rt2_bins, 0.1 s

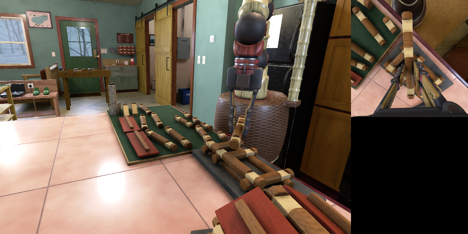R 526 226 114, 1 0 -100, -42 91 0, 24. Camera 1075 524 331, -66 -69 -30, -73 68 1

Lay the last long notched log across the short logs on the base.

0 129 134 128 128 128 143 255
